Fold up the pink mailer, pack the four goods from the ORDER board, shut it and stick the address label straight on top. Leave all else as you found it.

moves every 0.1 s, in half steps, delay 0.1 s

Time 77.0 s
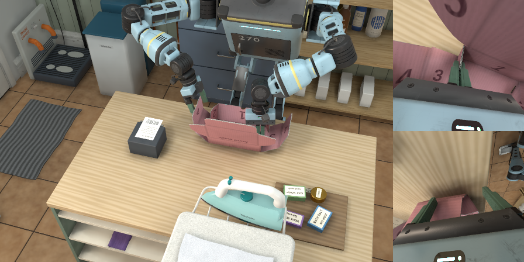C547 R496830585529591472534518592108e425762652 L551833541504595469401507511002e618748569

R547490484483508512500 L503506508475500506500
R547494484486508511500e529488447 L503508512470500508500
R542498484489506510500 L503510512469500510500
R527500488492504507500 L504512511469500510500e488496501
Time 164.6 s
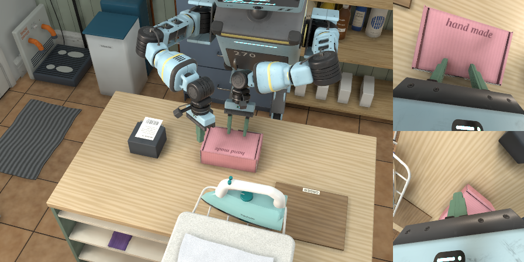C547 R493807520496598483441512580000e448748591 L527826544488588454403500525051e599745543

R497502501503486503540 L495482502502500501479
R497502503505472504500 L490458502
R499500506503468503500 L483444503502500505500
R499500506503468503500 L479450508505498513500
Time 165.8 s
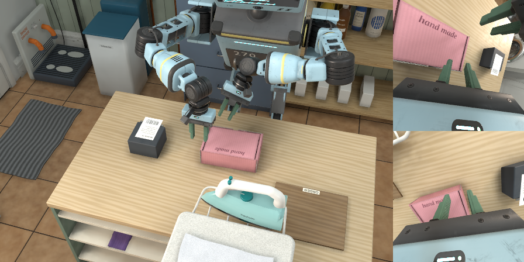C547 R492807523498599489405501531040e447748591 L514806549453580464412458521030e610744542

R497502505503468503500
R497502505503470503500 L500500500
R498500504504482502500
R500500500502494501500
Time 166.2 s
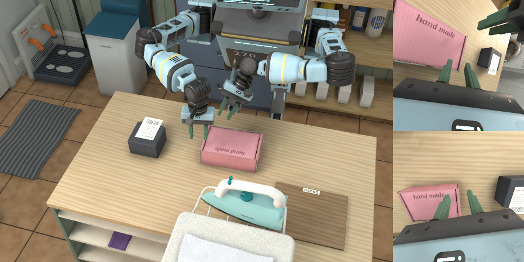C547 R491807524498600491400499509040e446749591 L514805549451579464413456521030e611745541

hold
R500500500
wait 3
R500498500 L497500501
hold
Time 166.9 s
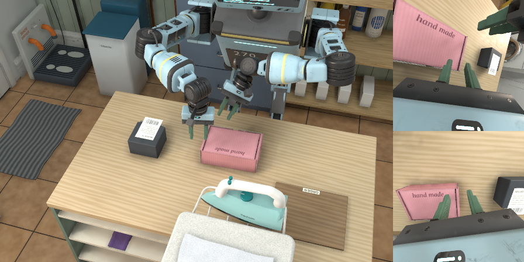C547 R491807524498600492400498508040e446749591 L514805549451579464413456521030e611745541

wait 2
L500502500
L497506505504502500500
L492512516507508499500
L487520527512512499500e494504499
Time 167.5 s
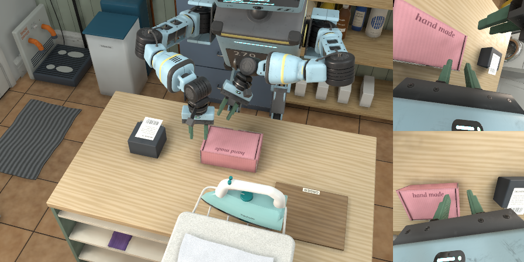C547 R492807524498600492400498508040e446749591 L513806549451580465413456521030e610745541

L483526541516518499500e489506499
L478530552521522498500e486514498
L474532561524526500500e484518497
L471532573529530504500e481520498
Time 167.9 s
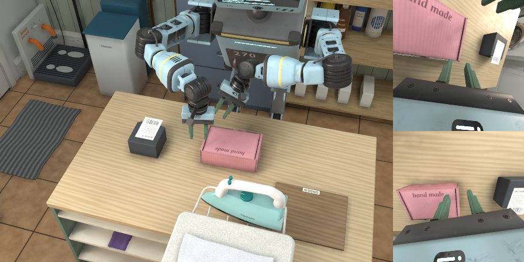C547 R492807524498600492400498508040e446749591 L510811558449584480415454527030e608747541

L466526579532530508500e479524497
L462520584534530513500e477528498
Re499498502 L456512586537528519500e476534495
L454502587537526524500e474534499
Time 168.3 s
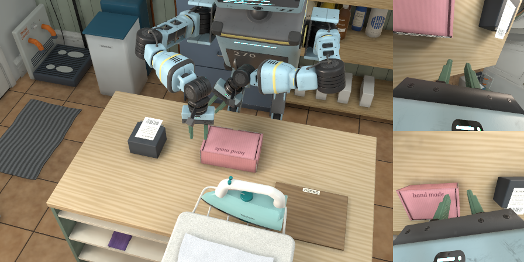C547 R492807524498600492400498508040e446750591 L502817574443581512425443533030e603752540

L447490577537520530500e471532502
R499504502 L443486566537514535500e471542502
L439476551533506537500e472542503
L436470534530498540500e474540504
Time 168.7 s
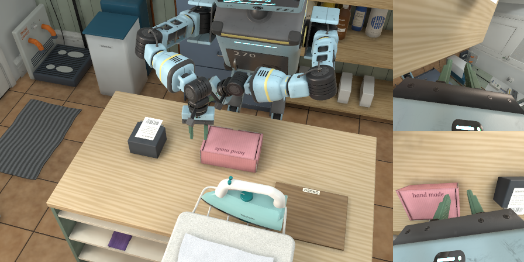C547 R491807524498600492400498508040e446749591 L491816591432560542445420524030e597760541

L434470518525490540500e470538508
L436476499522480539500e472542509
L439480481516474536500e473540510
L443490465511468529500e473540512
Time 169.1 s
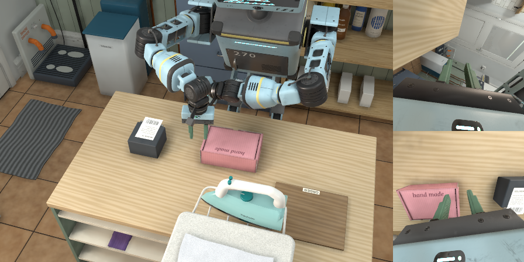C547 R491807524498600492400498508040e446749591 L477810596415529545470405504030e590768542

L450498455506464525500e474536512
L458508448503460521500e474530512
L466516445500460515500e476528513
L476522443496460509500e478530514
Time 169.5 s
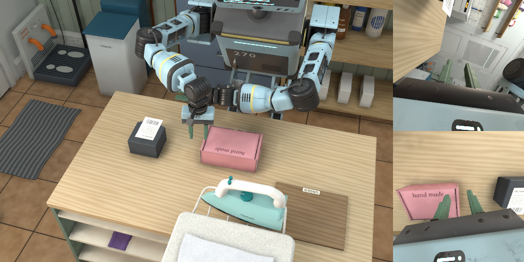C547 R491807524498600492400498508040e446749591 L465810585402507518492401494030e583778545

L485526447496462505500e483524512
L489530451496466500500e483524512
L495528458495470497500e484518510
L499526464495474497500e487516509
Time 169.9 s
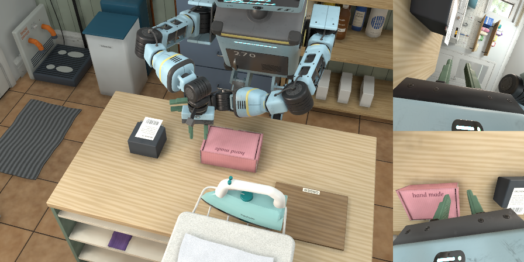C547 R491807524498600492400498508040e446749591 L462815575400505494496400495030e581782547

L501520474495480496500e490510507
L501514483497486497500
L501508489
L500504496498498499500
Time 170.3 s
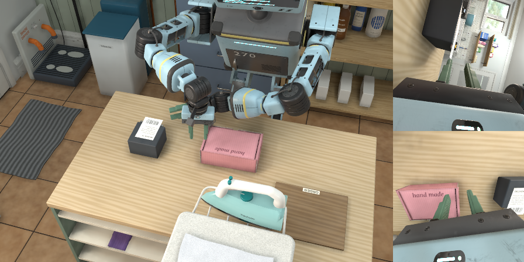C547 R491807524498600492400498508040e446749591 L462819569403507478494400498030e578785549

hold
hold
L481514498
L462528496
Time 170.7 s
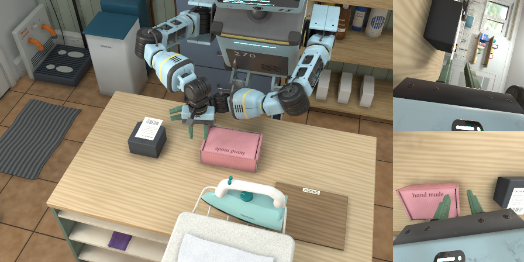C547 R491807524498600492400498508040e446749591 L462820568403507478493400499030e578785549

L458526496
L463514494500498500500
L468506494
L471504496
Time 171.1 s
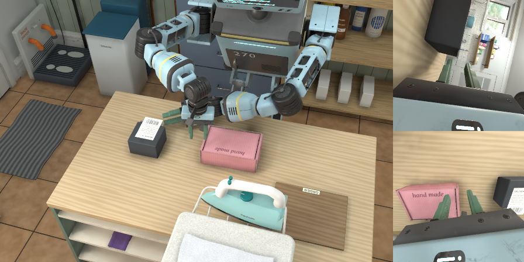C547 R491807524498600492400498508040e446749591 L453825567403507477493400499030e571789554

L482502496
hold
hold
hold
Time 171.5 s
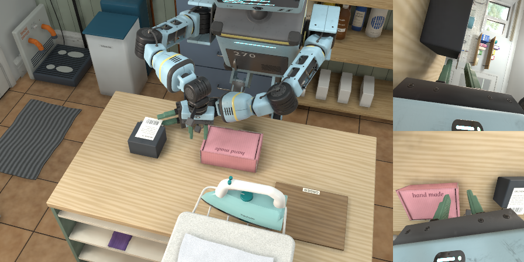C547 R491807524498600492400498508040e446749591 L450825566403507477493400499030e569790556

hold
L500502500500500500470
hold
hold
hold
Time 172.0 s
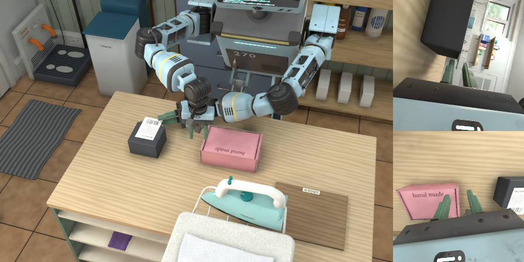C547 R491807524498600492400498508040e446749591 L450825566403507477493400499006e569790556

hold
hold
L500496500
L503476503
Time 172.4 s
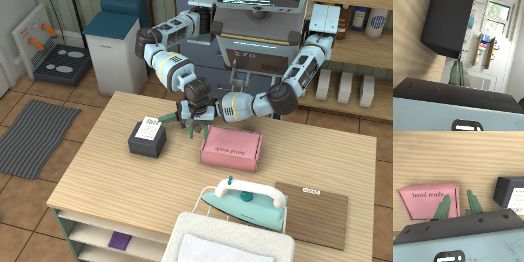C547 R491807524498600492400498508040e446749591 L450825566403507477493400499000e569790556

L504452506
L514430498
L527420488
L558438480
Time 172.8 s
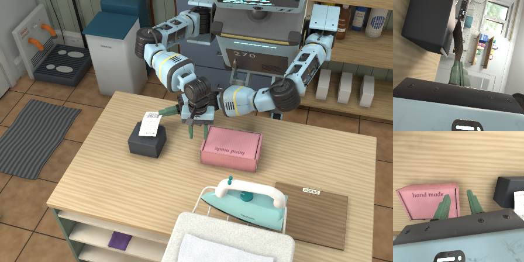C547 R491807524498600492400498508040e446749591 L452814566403507477493400499000e571783553

L585464473e566440458
L600486469e578452459
L603496468500498500500e587476463
L605502469e594490468
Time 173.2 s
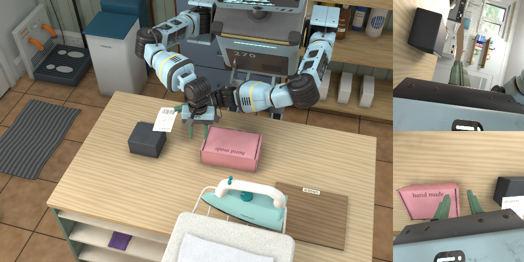C547 R491807524498600492400498508040e446749591 L470807561403507476493400498000e584770544

L605502469e600492473
L603502468500498500500e604494480
L605502469e607498488
L605502469e613496495
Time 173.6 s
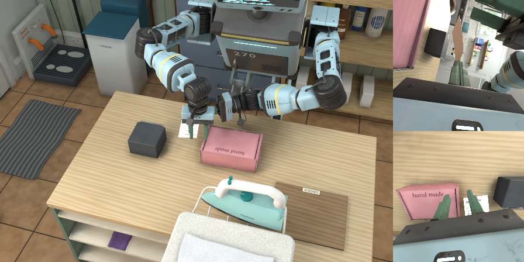C547 R491807524498600492400498508040e446749591 L493806554404507475493400498000e606768538

L605502469e615500504
L605502469500498500500
L602502470
L599506471
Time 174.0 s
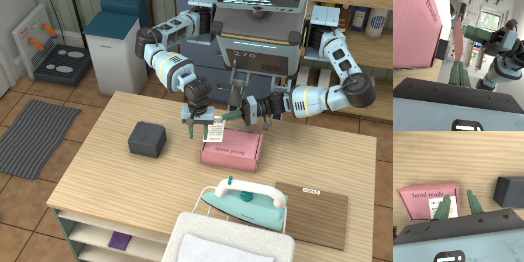C547 R491807524498600492400498508040e446749591 L516807548404507474493400498000e631768539

L591512474499498502500
L561534482
L526550492500500500500
L506538496
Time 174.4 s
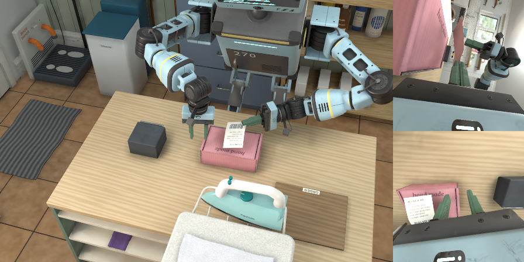C547 R492807524498600492400498508040e446749591 L533812543404507473494400498000e653772546

hold
hold
L500500500
R507502499500502500500 L500502500
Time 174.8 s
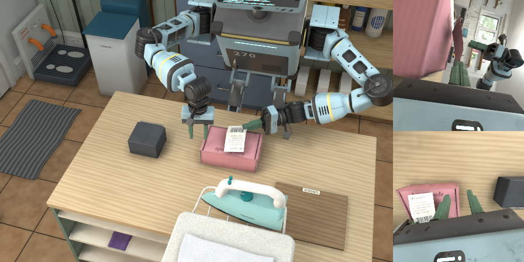C547 R491807524498600492400498508040e446749591 L533815543404507473493400498000e653775547

R540512499503506499500 L500510500
R578522498505512498500 L500516500
R598528497508516497500 L499520502
R598528497508516497500 L499520502
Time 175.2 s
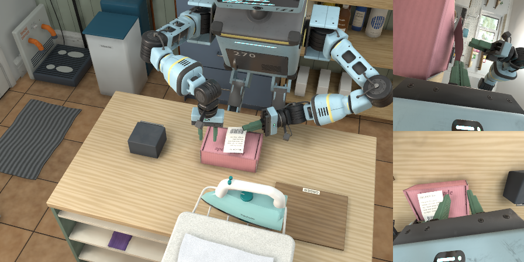C547 R503810524498600495401499514040e452750588 L533817543404507473493400498000e653777547

R591532498508516497500 L497520501
R580534497506514496500e560516470 L498520499
R550542501e538514480 L499512502
R522546504500502500500e515518491
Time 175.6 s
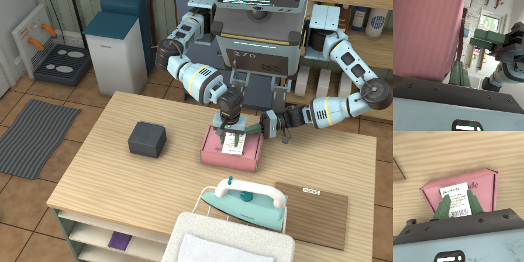C547 R521818524500600500403500525040e466754580 L532822544404507473493400498000e652780547

R505536504 L500500500
R499524502
R498518499
R500516500
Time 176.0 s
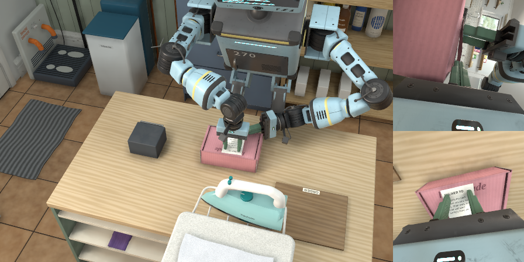C547 R523825524500600500403500525040e468758578 L532822544404507473493400498000e652780547

R500510500
hold
hold
R498506499 L500498500500500500514
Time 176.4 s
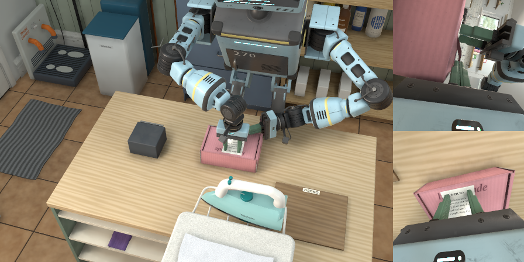C547 R523826524500600500403500525040e468758578 L532822544404507473493400498000e652780547

hold
R498508499 L500496500
L500496500
L500494500
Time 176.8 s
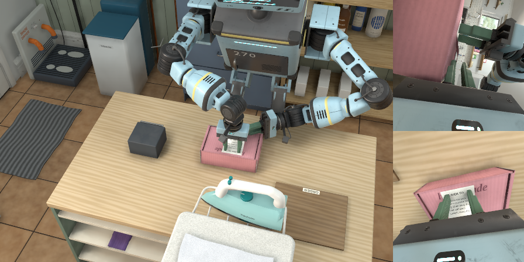C547 R523826524500600500403500525040e468758578 L532821544404507473493400498014e652780547

L503494499
L518494504
L536494508
L545490507
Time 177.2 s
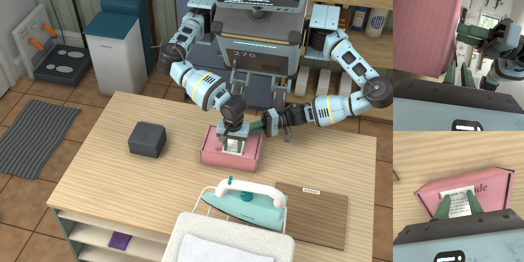C547 R523826524500600500403500525040e468758578 L535819545404507473493400498014e654779548

R500506500 L547482504
R499494502 L548474500e554474531
R501484507 L550468497e559472538
R506490520 L550464497
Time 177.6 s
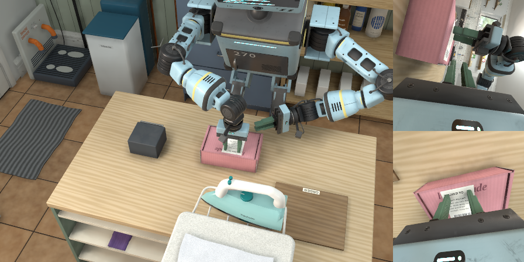C547 R523825525500600500403500525040e467758578 L546815545404507473493400498014e665776554

R509506533 L550464497
R506516525 L550464497
R502514510 L546466497
R501496503 L529480498
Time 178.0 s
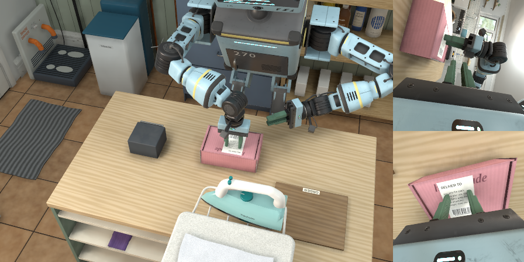C547 R524826530500600499403500525040e465757579 L558806545404507473493400498014e681772569

R503484508
R506490520
R507506532 L498500499
R506516525
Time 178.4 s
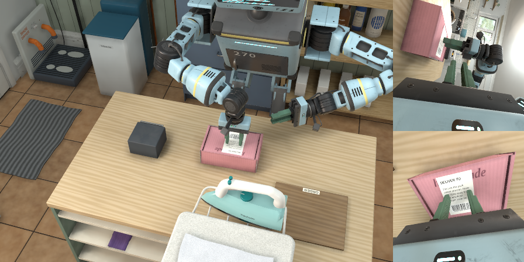C547 R525825533500600500403500525040e464756580 L559806544404507473493400498014e682771570

R503514508
R501498503
R503484508
R506488520
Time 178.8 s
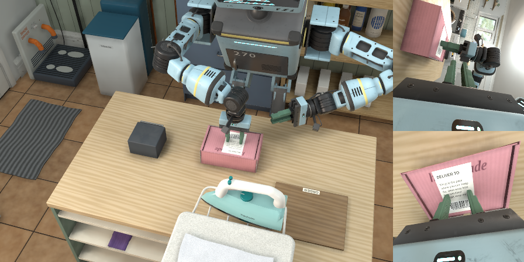C547 R526826535500600500403500525040e463757580 L559806544404507473493400498014e682771570

R508506530
R506518525
R502516510
R501496503
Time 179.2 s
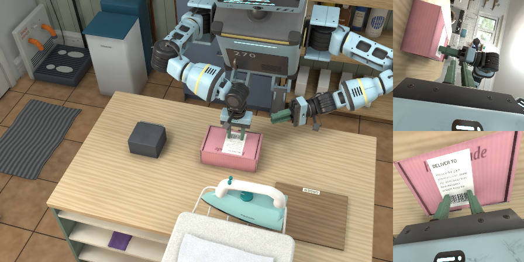C547 R527826540500600500403500525040e462756581 L559806544404507473493400498014e682771570

R503484508
R507490519e501484503
R509506528
R506516520
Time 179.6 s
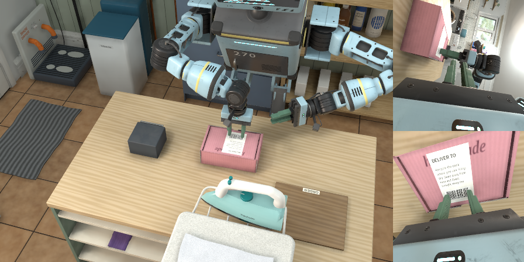C547 R528825543500600500403500525040e461754581 L559806544404507473493400498014e682771570

R501516507
R500510500
hold
hold
R500480500500500500520 L500500500500500500540
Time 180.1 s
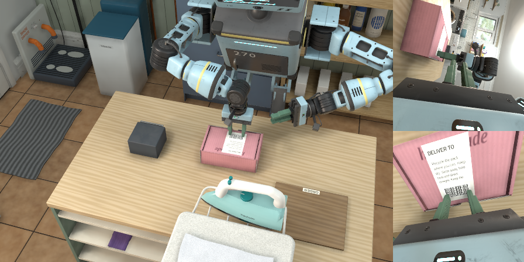C547 R528827545500600499403500525040e461755582 L559806545404507473493400498014e682771570

R497452503 L500500500500500500540
R483434508 L500500500500500500540
R466436517 L500500500500500500529
R444442527
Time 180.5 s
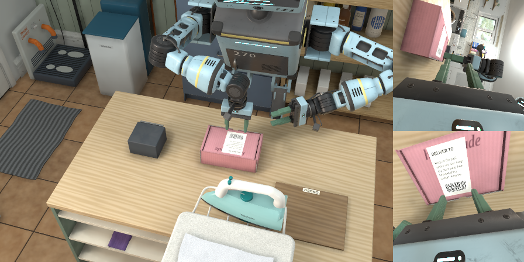C547 R527818546500600499403500525060e459751583 L559806544404507473493400498045e682771570

R423448537e432470552
R415450542e425476562
R414452544e431482565
R416452543e435482569
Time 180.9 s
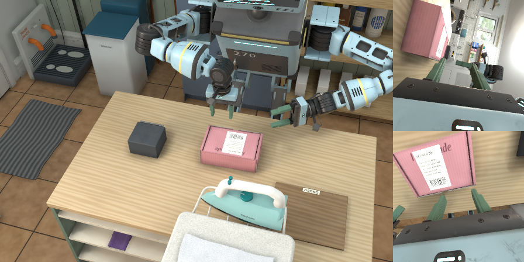C547 R511806553500600499403500525060e445745594 L559806544404507473493400498060e682772570

R421454538e442486568
R449472525
hold
hold
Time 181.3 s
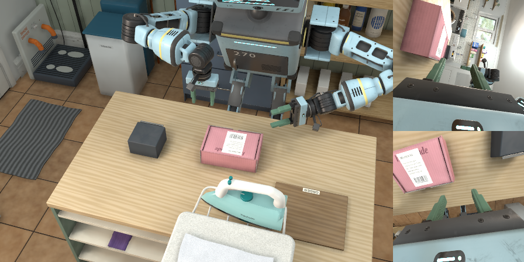C547 R495797561500600499403501525060e433742607 L559806545404507473493400498060e682771570

hold
hold
hold
R500500500 L500498500
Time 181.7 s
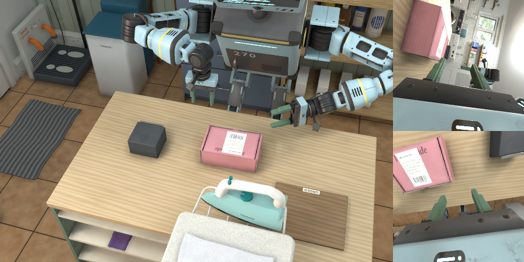C547 R496797560500600500403500525060e433742607 L559806544404507473493400498060e682771570

hold
hold
hold
hold
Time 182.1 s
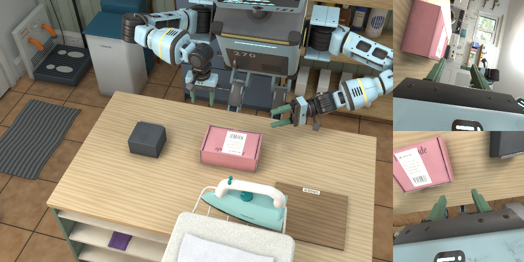C547 R496797560500600500403500525060e433742607 L559805544404507473493400498060e682771570

hold
hold
hold
hold
